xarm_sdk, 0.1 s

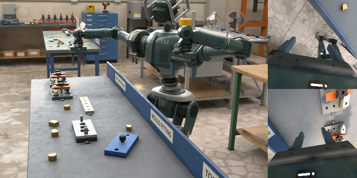R 244 -608 183, 2 0 -100, 86 -51 1, 60. L 339 359 285, 0 0 -100, 0 -100 0, 110. Base. Camera 1629 1293 666, -69 -67 -27, -70 71 2
right.set_servo_cartesian([244.2, -607.6, 182.9, 179.2, -0.6, 59.4])
right.set_gripper_position(465)
left.set_servo_cartesian([338.8, 358.7, 284.9, 179.9, -0.1, 0.1])
left.set_gripper_position(850)
base.move(0.0, 0.0, 0.0)

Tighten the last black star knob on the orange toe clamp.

right.set_servo_cartesian([224.1, -608.4, 190.9, 179.4, -0.6, 59.5])
left.set_servo_cartesian([339.0, 358.5, 285.0, 180.0, -0.1, 0.1])
base.move(0.1, 0.1, 0.0)
